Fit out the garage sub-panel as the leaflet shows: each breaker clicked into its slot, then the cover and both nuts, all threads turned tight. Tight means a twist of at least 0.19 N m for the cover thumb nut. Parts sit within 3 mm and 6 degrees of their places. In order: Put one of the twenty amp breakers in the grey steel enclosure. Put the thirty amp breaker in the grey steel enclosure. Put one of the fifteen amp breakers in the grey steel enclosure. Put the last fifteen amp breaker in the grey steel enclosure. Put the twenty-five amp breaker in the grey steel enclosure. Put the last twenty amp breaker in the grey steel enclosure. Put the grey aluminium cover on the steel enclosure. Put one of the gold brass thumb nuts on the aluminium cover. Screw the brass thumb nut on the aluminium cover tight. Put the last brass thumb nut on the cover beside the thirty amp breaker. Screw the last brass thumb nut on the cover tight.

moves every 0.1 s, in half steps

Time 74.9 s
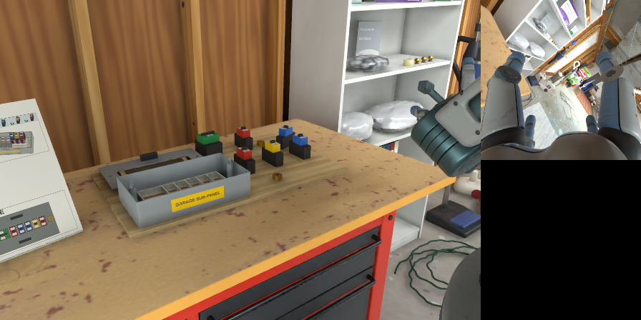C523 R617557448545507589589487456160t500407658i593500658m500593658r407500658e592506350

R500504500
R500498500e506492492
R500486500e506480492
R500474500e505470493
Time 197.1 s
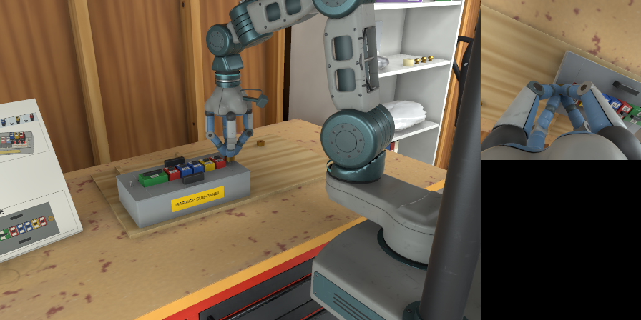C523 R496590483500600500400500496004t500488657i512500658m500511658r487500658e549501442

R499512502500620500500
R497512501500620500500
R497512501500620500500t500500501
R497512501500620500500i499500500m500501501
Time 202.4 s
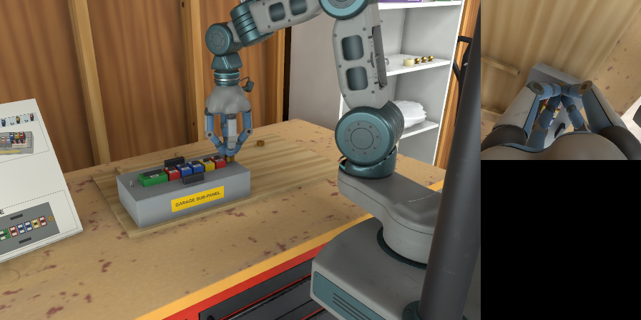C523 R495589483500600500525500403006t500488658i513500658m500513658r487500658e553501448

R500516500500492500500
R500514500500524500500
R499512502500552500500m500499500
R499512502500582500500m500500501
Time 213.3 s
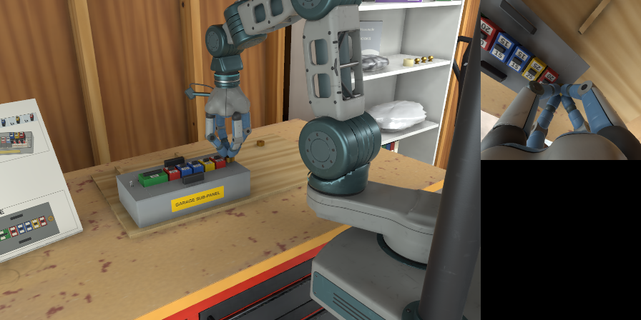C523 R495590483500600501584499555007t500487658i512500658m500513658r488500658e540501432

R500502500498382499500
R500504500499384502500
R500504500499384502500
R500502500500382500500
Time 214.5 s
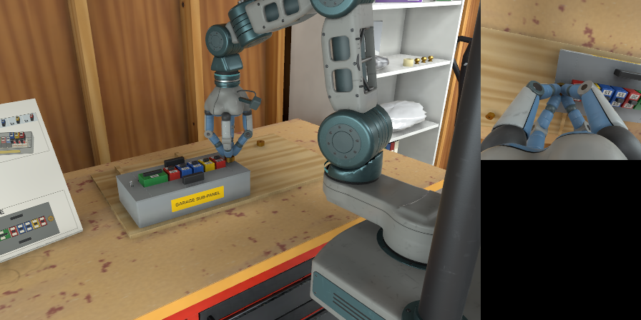C523 R495590483500600500400500495007t500487658i512500658m500513658r488500658e549500442

R500502500500382500500
R500502500500384500500
R500502500500384500500
R500502500500382500500
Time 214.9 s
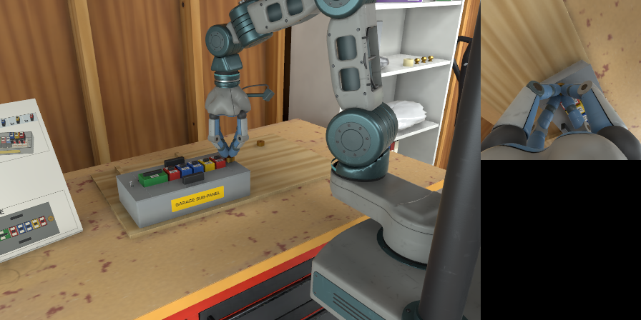C523 R495590483500600500439500421007t500487658i512500658m500513658r488500658e551501445

R502502501500382500500
R502502501500386500500
R501502498500408500500
R500504500500432500500
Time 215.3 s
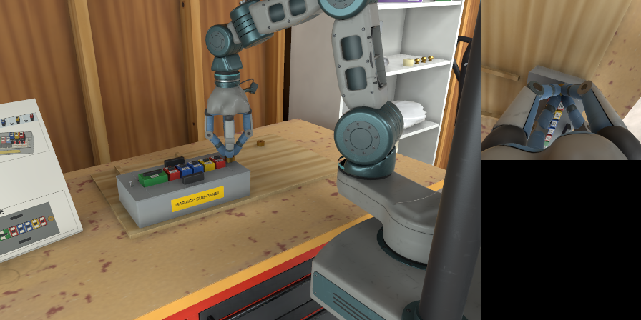C523 R495590483500600500514500401007t500487658i512500658m500513658r488500658e553501448

R500510500500464500500
R500516500500492500500
R500514500500522500500
R500512500500550500500t500502499m500498499
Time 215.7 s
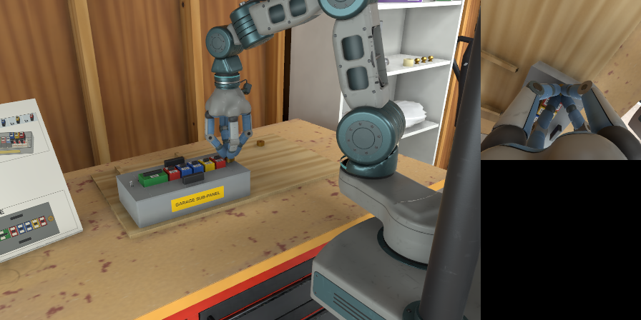C523 R496591483500600500524500403006t500487658i512500658m500513658r488500658e553501448

R500512500500582500500t500503499m500497499
R500512500500608500500t500504498m500496499r502500500
R500512500500618500500t500505498i499500500m500495498r503500500
R499512502500620500500t500505498
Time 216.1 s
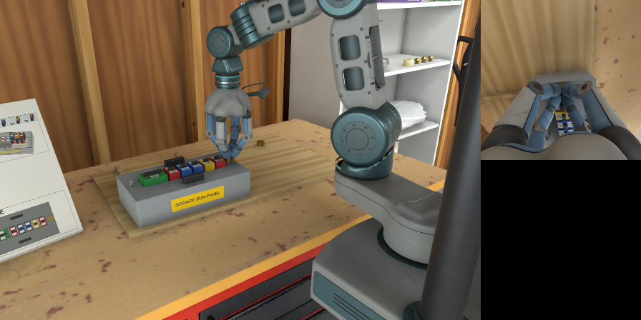C523 R496591483499600500456500410005t500488658i512500658m500512658r488500658e552501446

R499512502501620498500t500505498m500494498r503500499
R500512500499620497500
R500512500498622499500t500500499m500499500r499500500
R500512500500622500500m500500499r499500499
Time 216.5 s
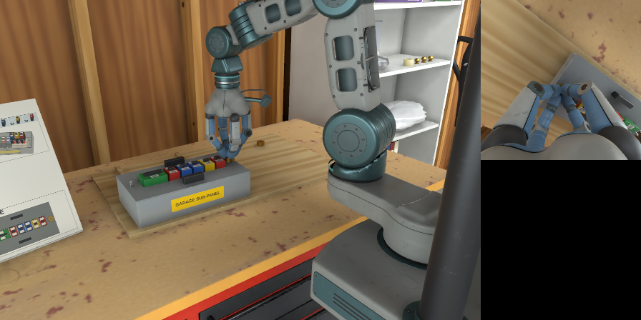C523 R495591483500600500406500465004t500488658i512500658m500512658r489500658e550501444

R500514500500620500500i498500499
R499514502500620500500t500501500i497500499m500499499
R499516502498620499500m500499499
R499518502498620499500t500502501
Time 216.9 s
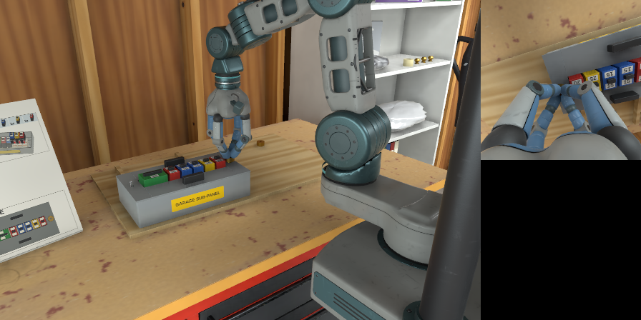C523 R496591483500600500419500559005t500488657i512500657m500512657r488500657e547500440

R499518502500620500500
R499520502501620498500t500501500i499500500m500499500r501500500
R499522502501620498500
R499524502500622500500
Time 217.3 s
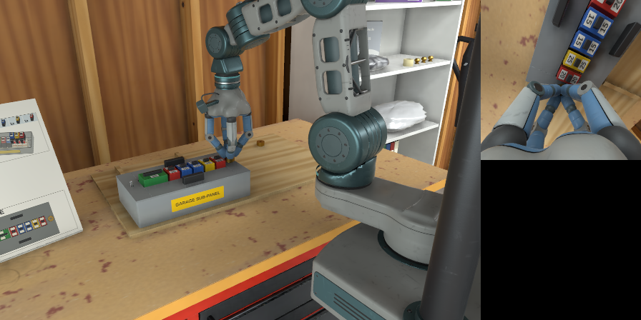C523 R495591483500600500492500600005t500488658i512500657m500512657r487500657e544500437

R499524502500622500500m500499500r501500500
R499524502501620498500m500498500r502500500
R499524502501620498500m500498501r503500501
R499524502500620500500
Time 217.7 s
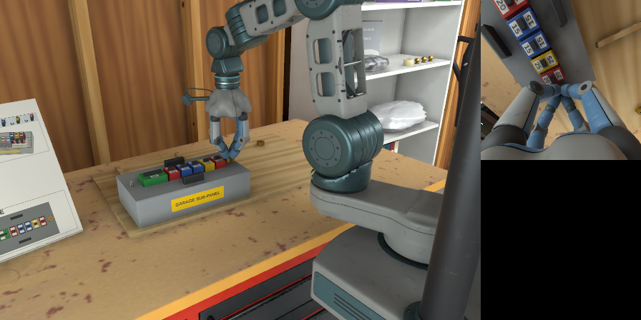C523 R495591483500600500571500570005t500488658i512500658m500512658r488500658e541501434

R499524502500620500500m500499500r501500500
R499524502498620499500i499500500r501500499
R500524500500622500500m500499499
R500524500500618500500t500502498m500499498r502500498
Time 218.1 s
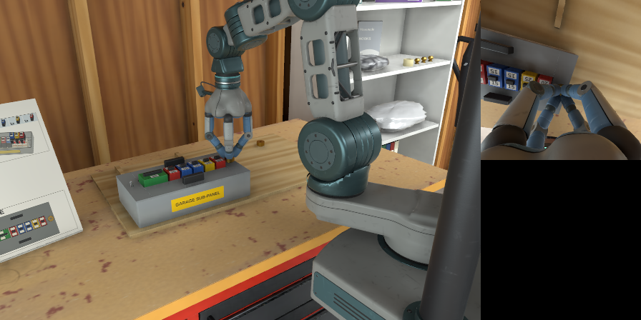C523 R496591483500600500600500491005t500488658i512500658m500512658r487500658e538501431

R500524500500598500500t500503498i499500499r504500498
R500524500498572499500m500497498r506500498
R498524499499540497500
Rt500501501i500500501m500497501r503500501
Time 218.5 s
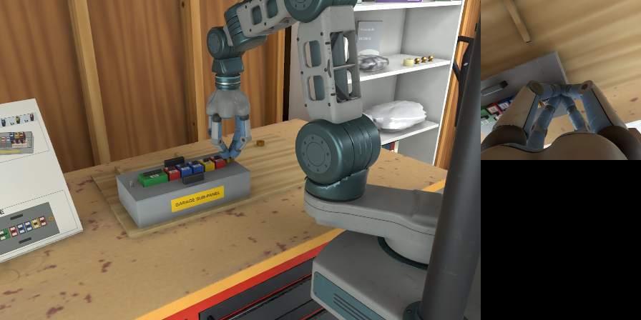C523 R495591483500600500582501442006t500488657i512500657m500513657r488500657e536501430

Ri499500501m500495501r503500501
Ri498500501m500493500
R499524502t500501500i497500500r503500500
R499520502t500502499r503500499
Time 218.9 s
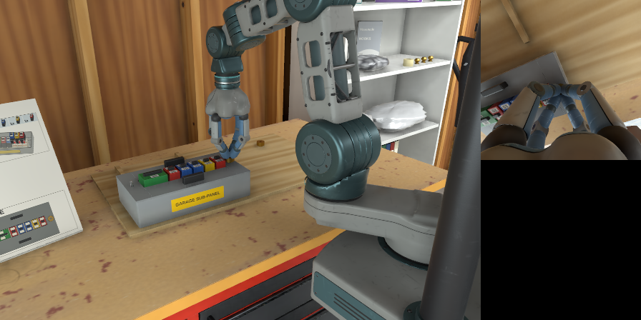C523 R495591483500600500581500442005t500488658i512500659m500512659r488500659e536501430

R499514502i497500499m500494497r503500498
R499504502
R499496502500498500500t500501499i500500498m500500498r500500498
R500492500501478503500m500502499
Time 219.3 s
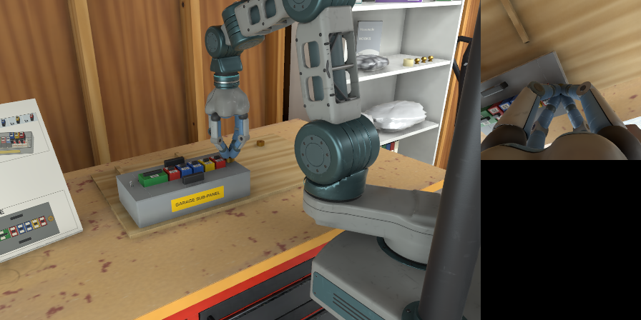C523 R495590483501600500581499442005t500488658i512500659m500512659r488500658e536501430

R500494500501454503500t500500499m500499498r501500499
R502500501500424500500i499500500r501500500
R500504500500400500500m500499500
R500504500500388500500m500499500
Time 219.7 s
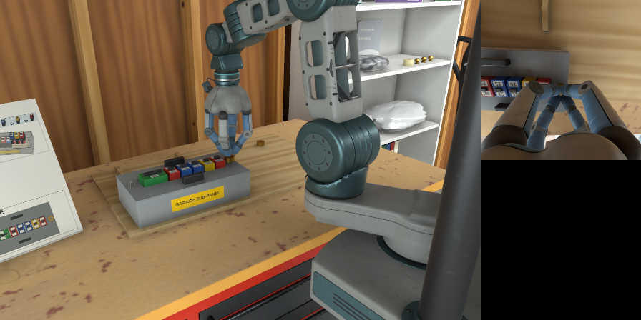C523 R495589483500600500600500490006t500487658i512500658m500513658r487500658e538501431

R500502500500390500500t500501500
R500502500500410500500
R500504500500434500500
R502512501500464500500
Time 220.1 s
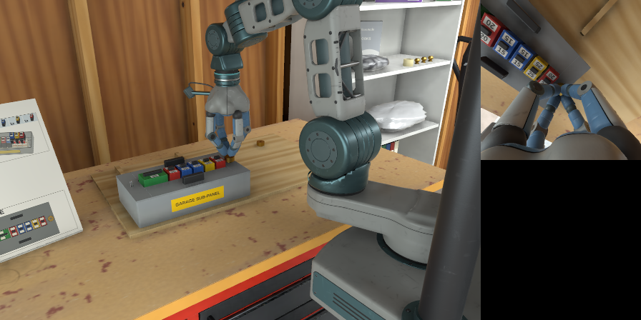C523 R495589483500600500584500554006t500488658i512500658m500513658r487500658e541500432

R502522501
R500530500
R500536500500506500500r501500500
R500540500498524499500t500501500r501500500
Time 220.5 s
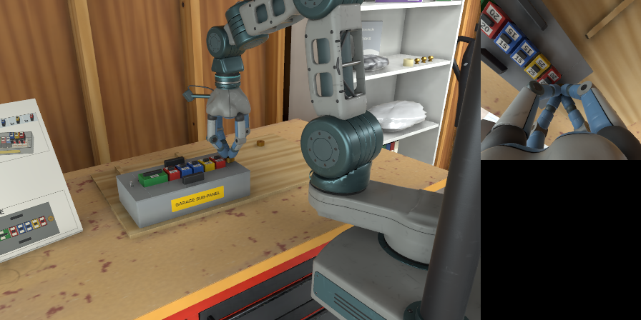C523 R495591483499600501581500559005t500488657i512500658m500513658r488500657e540500433

R500542500498550499500r501500501
R501542503499580497500t500500501m500498499r499500502
R499542502498604496500t500499503i498500499m500496499
R499542502498614496500t500497503i497500498m500495498r497500503
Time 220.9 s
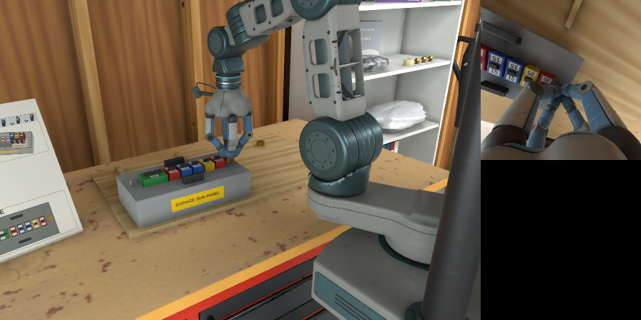C523 R496591483499600500600501510003t500490656i512500658m500513658r491500656e538501432

R499542502499612497500
R499542502499594497500t500498501i498500499m500499499r498500501
R498542503499570497500t500497501
R498542503498540496500i496500498
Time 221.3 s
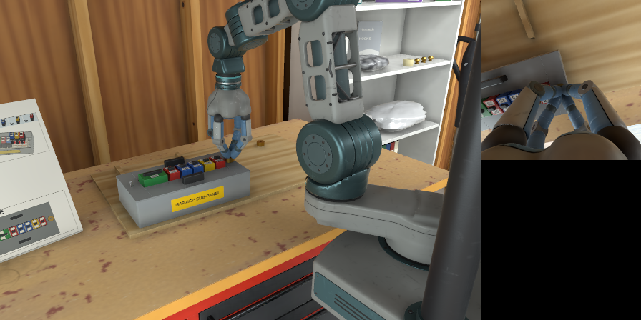C523 R496591483499600501585502447003t500490656i513500658m500513658r490500656e537501430

R498542503498518496500i494500499r497500503
Rt500498502i493500499m500498500r496500504
Ri492500498m500497500r497500503
R499538502
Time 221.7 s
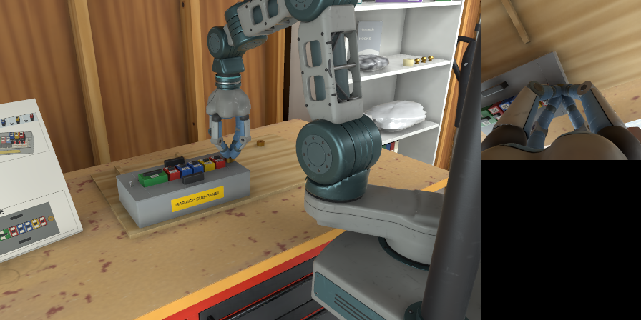C523 R496591483499600501581501441004t500490656i512500658m500513658r490500656e536501430

R499524502i492500497r497500503
R499508502i492500496m500496498
R499492502
R497478501i500500499m500499499r499500500
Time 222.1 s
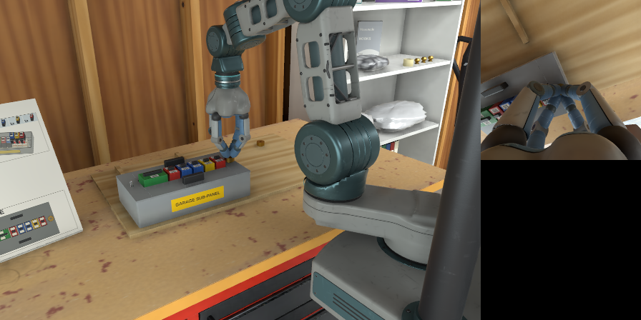C523 R496590483500600500581500441005t500488658i511500658m500512658r488500659e537501429

R500480500
R501492498
R500502500500500500500
hold
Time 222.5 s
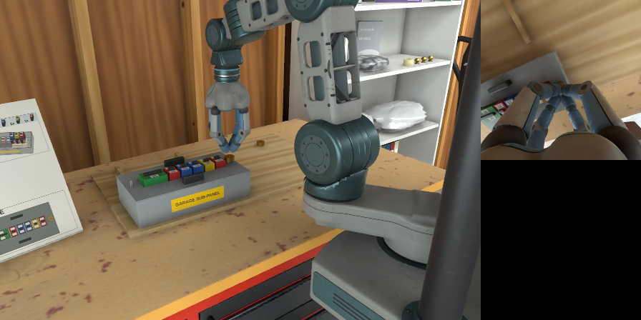C523 R495587483500600500581500441005t500488658i513500658m500512658r487500658e537501429

hold
hold
hold
R500506500
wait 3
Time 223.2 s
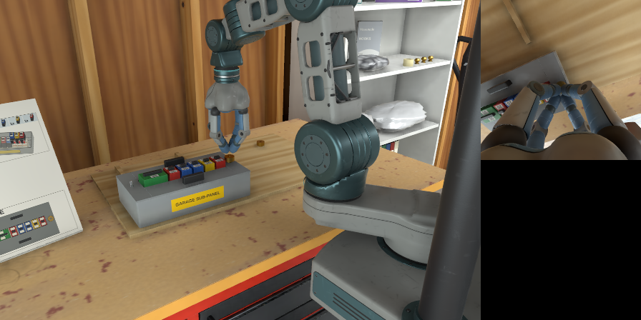C523 R495587483500600500581500441005t500488658i513500658m500512658r487500658e537501429

R503490514t500489499i510500499m500511499r490500499
R510480529500498500500t500483499i517500499m500517499r483500499
R520484556500496500500
R525496578500496500500r490500500
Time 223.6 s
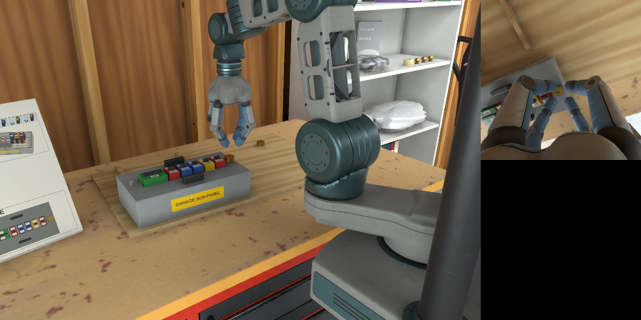C523 R497584489500600500581500442033t500473657i526500657m500526657r474500657e537501432

R530504595500496500500
R534504599500494500500
R534504602502494501500
R534504602502494501500
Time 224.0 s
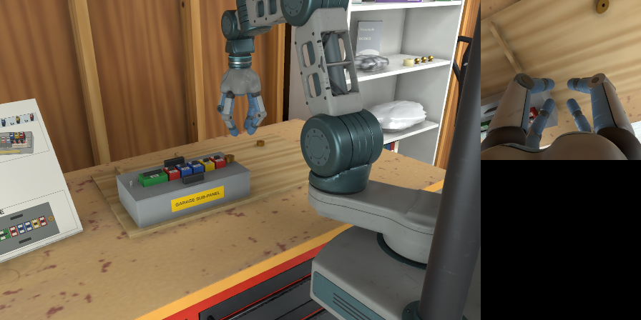C523 R504584510500600500584500445039t500471657i529500657m500529657r470500657e537505448

R534504602502494501500
R534502602500494500500
R533502601500494500500
R533504601502494501500
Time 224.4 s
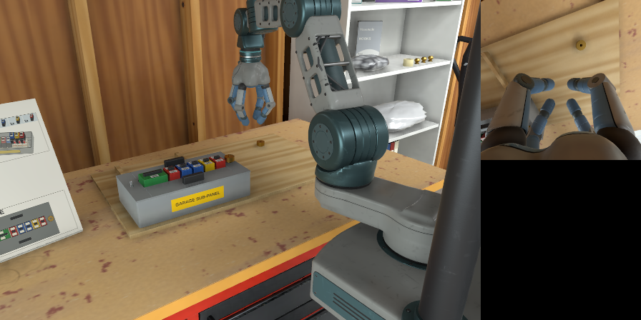C523 R511584532501600499586499449039t500471657i530500657m500529657r470500657e539512467

R533506597502496501500
R531510588502496501500
R523526567502496501500
R514542543
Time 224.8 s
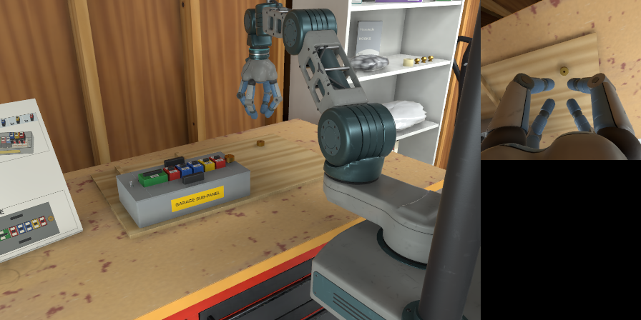C523 R517586551500600499588499452039t500471657i530500657m500529657r470500657e541524483

R505542519
R500534507
R500520500
hold
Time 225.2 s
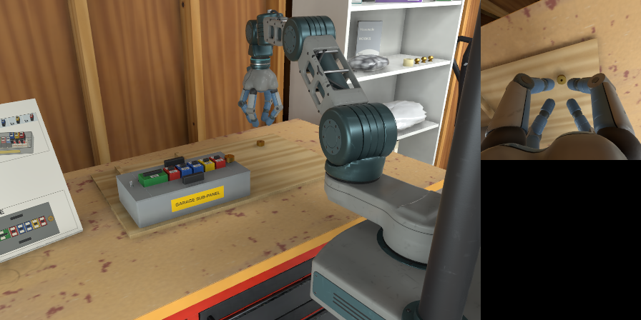C523 R518593553500600500588500452039t500471657i530500657m500529657r470500657e541526485

hold
hold
hold
R500504500500492500500
